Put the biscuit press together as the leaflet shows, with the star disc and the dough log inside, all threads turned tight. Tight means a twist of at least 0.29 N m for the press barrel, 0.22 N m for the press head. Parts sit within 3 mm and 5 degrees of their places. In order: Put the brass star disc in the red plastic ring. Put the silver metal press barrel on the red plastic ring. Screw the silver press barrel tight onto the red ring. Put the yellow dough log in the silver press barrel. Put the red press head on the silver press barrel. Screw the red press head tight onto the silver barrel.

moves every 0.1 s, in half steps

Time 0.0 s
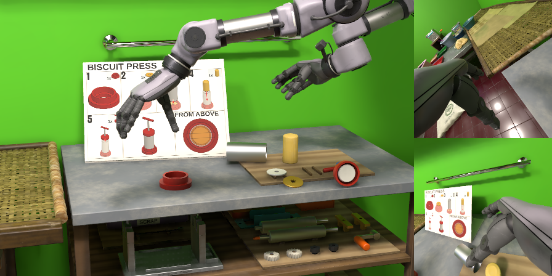C515 R548590717425566495483488598096t515488623i526605624m505606625r484606622l460602603e653516715 L463592616500600500597500525096t515512623i526395624m505394625r484394622l460398603e565520605

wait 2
Lr501511501l500502501
Lr504542494l505524507
Lr505563467l511553495
Lr503551447l512560467
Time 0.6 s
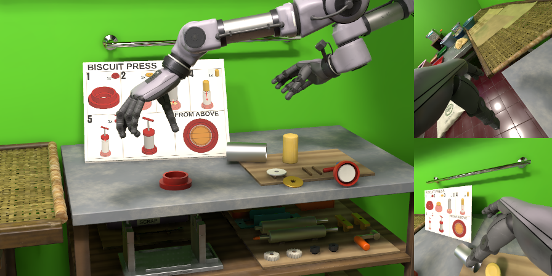C515 R548590717425566495483488598096t515488623i526605624m505606625r484606622l460602603e652516715 L463592616500600500597500525096t515512623i526395624m505394625r488437614l466425610e565520605

Lr501522457l507539454
Lr500504479l502511466
Lr500501493l499499485
Lr500500495l500499494
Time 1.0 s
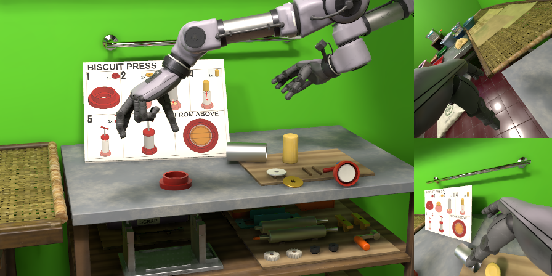C515 R548590717425566495483488598096t515488623i526605624m505606625r484606622l460602603e653516715 L463592616500600500597500525096t515512623i526395624m505394625r489461570l473463564e565520605

Rm500498500 Ll500500496
Rm500481499r501490501l500498501
Rm500456485r504458494l505476507 Ll500500499
Rm500445462r505437467l511447495
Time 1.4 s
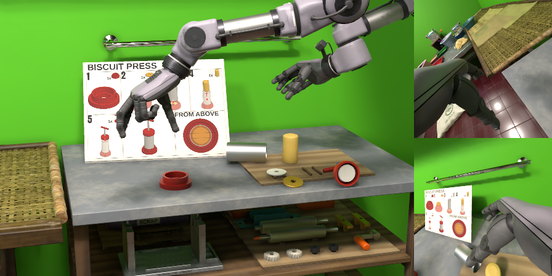C515 R548590717425566495483488598092t515488623i526605624m505584623r485590623l462596606e653516715 L463592616500600500597500525096t515512623i526395624m505394625r489460566l473463560e565520605

Ri500499500m500459456r504449447l512440467
Rm500482469r501477457l507461453
Rr500496479l502489466
Ri500501500m500499494r500499493l499501485
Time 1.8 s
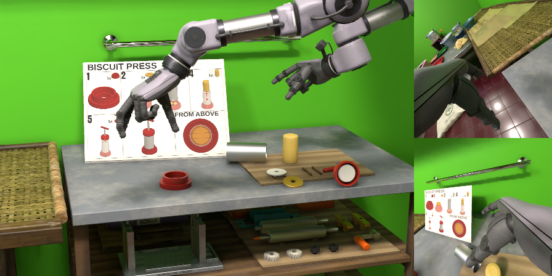C515 R548590717425566495483488598071t515488623i526604625m505544579r489540571l473536566e653516715 L463592616500600500597500525096t515512623i526395624m505394625r489460566l473463560e565520605

Rm500500495r500500495l500501494
Rr500501496 B501502497
Rl500500498 B504506489
B509512478
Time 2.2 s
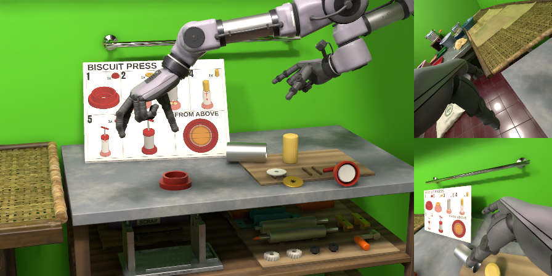C515 R548590717425566496484488598072t515488623i526605625m505544574r489540566l473537560e653516714 L463592617500600500597500523096t515512623i526395624m505394625r489460566l473463560e564520605

B514517466
B518523456
B522528446
B526532437
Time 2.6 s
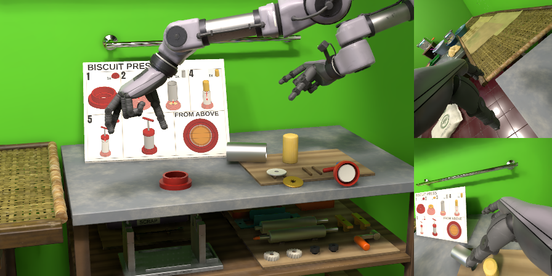C515 R552590715425566504496488599072t515488623i526605625m505544574r489540566l473537560e656516699 L455592626500600500599500512096t515512623i526395624m505394625r489460566l473463560e554520601

B530535430
B532538425
B534540420
B535541418
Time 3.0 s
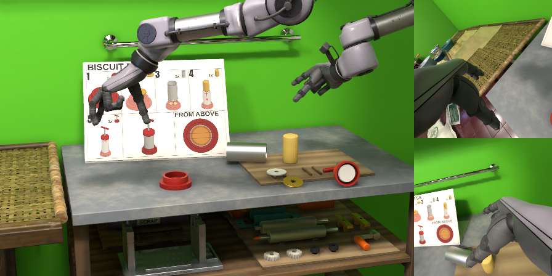C515 R557590709428566520517488598072t515488623i526605625m505544574r489540566l473537560e655516672 L444592642500600500600500491096t515512623i526395624m505394625r489460566l473463560e535520598

B536542416
B534541418
B533539421
B532537425
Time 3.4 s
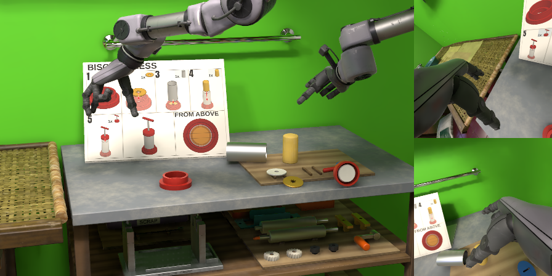C515 R562590701435566537540488591072t515488623i526605625m505544574r489540566l473537560e649516642 L436592664500600500594500467096t515512623i526395624m505394625r489460566l473463560e514520599

B529535431
B526531439
B522527447
B518523455
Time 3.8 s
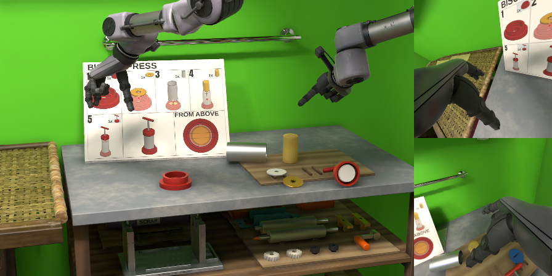C515 R564590695443566548556488582072t515488623i526605625m505544574r489540566l473537560e638516621 L434592682500600500587500450096t515512623i526395624m505394625r489460566l473463560e499520603

B513518466
B509512477
B504505489
hold
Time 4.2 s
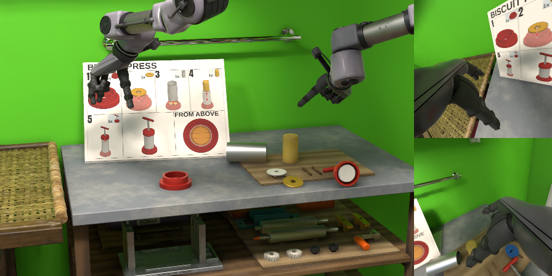C515 R565590693446566552562488578072t515488623i526605625m505544574r489540566l473537560e633516613 L434591689500600500583500444096t515512623i526395624m505394625r489460566l473463560e493520606

hold
hold
hold
hold
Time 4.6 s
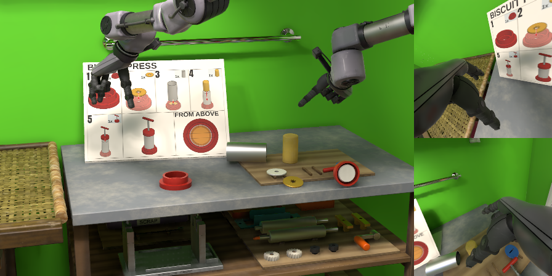C515 R565590693446566552562488578072t515488623i526605625m505544574r489540566l473537560e634516613 L434592689500600500583500444096t515512623i526395624m505394625r489460566l473463560e493520606

hold
R500504500 L500504500
R500516500e500516500 L500516500e500516500
R500532500e500534500 L500532500e500534500
R500546500e500546500 L501546498e500544500
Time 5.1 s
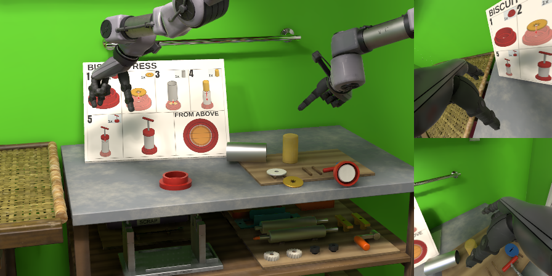C515 R565594693446566552562488578072t515488623i526605625m505544574r489540566l473537560e633519613 L434595689500600500583500444096t515512623i526395624m505394625r489460566l473463560e493523606

R500554500e494548501 L500554500e493540503
R500550500e497546501 L499550502e494538501
R500546500e498544499 L499546502e497540501
R500542500e500542500 L500542500e500544500
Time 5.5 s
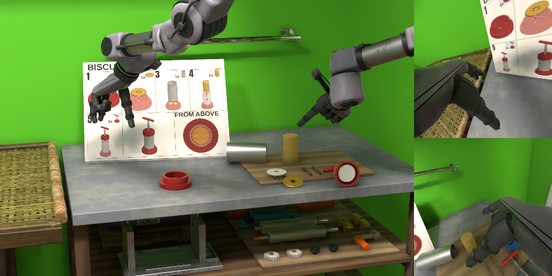C515 R565604693446566552562488578072t515488623i526605625m505544574r489540566l473537560e633529613 L434606689500600500583500444096t515512623i526395624m505394625r489460566l473463560e492531606

R500540500e500542500 L500542500e503544499
R500540500e500542500 L500542500e503544499
R500544500e500544500 L502542501e502544501
R500542500e500544500 L502542501e503544499
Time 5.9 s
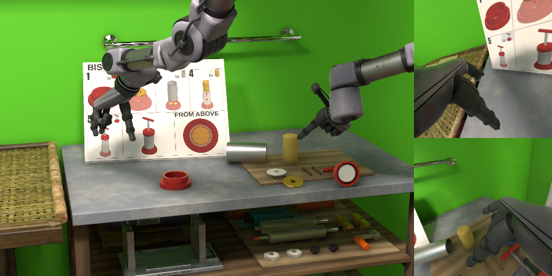C515 R565613693446566552562488578072t515488623i526605625m505544574r489540566l473537560e633538613 L434615689500600500583500444096t515512623i526395624m505394625r489460566l473463560e492540606

R500540500e500542500 L500540500e503546499
R500534500e504538498 L498532499e506546499
R500522500e506528499 L500522500e507538497
hold
